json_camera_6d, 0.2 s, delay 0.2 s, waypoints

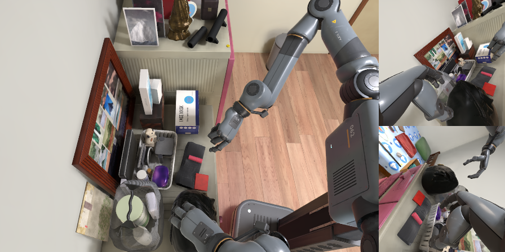R 87 43 908, -58 31 75, -31 77 -56, 49, tips 17 1 123, 28 91 125, 6 44 75, -13 41 67. L 17 251 662, -9 33 94, 78 61 -14, 62, tips 17 -8 124, 27 -86 125, 6 -87 125, -16 -86 121. Camera 2058, 2 -51 -86
{"right": {"position": [0.087, 0.043, 0.908], "rotation": [0.751, 0.556, 0.356, -0.307, 0.771, -0.558], "gripper": 0.049, "thumb": [0.017, 0.001, 0.123], "index": [0.028, 0.091, 0.125], "middle": [0.006, 0.044, 0.075], "ring": [-0.013, 0.041, 0.067]}, "left": {"position": [0.017, 0.251, 0.662], "rotation": [0.626, -0.716, 0.311, 0.775, 0.615, -0.145], "gripper": 0.062, "thumb": [0.017, -0.008, 0.124], "index": [0.027, -0.086, 0.125], "middle": [0.006, -0.087, 0.125], "ring": [-0.016, -0.086, 0.121]}}

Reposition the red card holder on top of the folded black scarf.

{"right": {"position": [0.067, 0.129, 0.914], "rotation": [0.708, 0.541, 0.454, -0.230, 0.785, -0.576], "gripper": 0.050, "thumb": [0.017, 0.001, 0.123], "index": [0.028, 0.092, 0.125], "middle": [0.006, 0.044, 0.075], "ring": [-0.013, 0.041, 0.067]}, "left": {"position": [0.017, 0.251, 0.662], "rotation": [0.627, -0.715, 0.311, 0.774, 0.615, -0.147], "gripper": 0.062, "thumb": [0.017, -0.007, 0.124], "index": [0.027, -0.086, 0.125], "middle": [0.006, -0.086, 0.125], "ring": [-0.016, -0.087, 0.121]}}
